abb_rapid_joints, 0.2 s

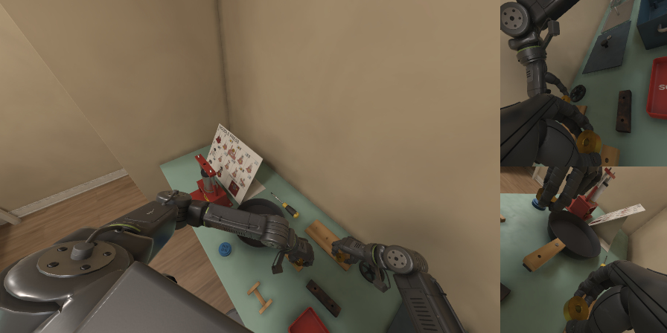R joints 8 31 -19 98 59 -69 -49, 445 -179 150, 0 1 -100, 42 91 0, 22, tips 12 21 105, 21 56 105, 5 55 105, -8 36 47, -18 35 43. L joints 43 30 -83 113 38 -54 14, 354 -41 187, -1 1 -100, -34 94 1, 22, tips 13 -21 104, 21 -56 105, 5 -56 105, -9 -36 47, -18 -35 43. Torso joints 928. Base. Camera 128 33 802, 65 30 -70, 41 -91 0
T_ROB_R: MoveAbsJ [8.0,31.0,-18.8,98.1,59.3,-69.1,-48.6], vmax, fine, tool0;
T_ROB_R: g_MoveTo 22.4;
T_ROB_R: Set_thumb [12.3,20.6,104.6];
T_ROB_R: Set_index [20.6,56.3,105.3];
T_ROB_R: Set_middle [5.1,54.9,104.8];
T_ROB_R: Set_ring [-8.2,35.9,46.6];
T_ROB_R: Set_little [-18.4,35.2,42.6];
T_ROB_L: MoveAbsJ [43.3,29.8,-83.0,113.4,38.5,-54.2,13.8], vmax, fine, tool0;
T_ROB_L: g_MoveTo 22.2;
T_ROB_L: Set_thumb [12.7,-21.2,104.3];
T_ROB_L: Set_index [20.6,-55.9,105.3];
T_ROB_L: Set_middle [4.7,-56.1,104.9];
T_ROB_L: Set_ring [-8.6,-35.6,46.9];
T_ROB_L: Set_little [-18.1,-34.8,42.5];
Set_torso [928.2];
Set_base [0.0,0.0,0.0];

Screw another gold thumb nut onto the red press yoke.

T_ROB_R: MoveAbsJ [7.9,31.0,-18.8,98.2,59.3,-69.1,-48.6], vmax, fine, tool0;
T_ROB_R: g_MoveTo 8.0;
T_ROB_R: Set_thumb [14.3,37.6,100.3];
T_ROB_R: Set_index [19.3,47.3,103.0];
T_ROB_R: Set_middle [4.9,47.7,102.0];
T_ROB_R: Set_ring [-8.2,36.0,46.4];
T_ROB_R: Set_little [-18.2,35.2,42.6];
T_ROB_L: MoveAbsJ [47.1,29.6,-76.6,111.2,40.7,-59.3,20.4], vmax, fine, tool0;
T_ROB_L: g_MoveTo 7.3;
T_ROB_L: Set_thumb [14.4,-39.7,98.8];
T_ROB_L: Set_index [19.0,-45.9,102.4];
T_ROB_L: Set_middle [4.6,-47.7,102.0];
T_ROB_L: Set_ring [-8.9,-34.9,47.5];
T_ROB_L: Set_little [-17.8,-34.8,42.5];
Set_base [0.0,0.1,0.0];
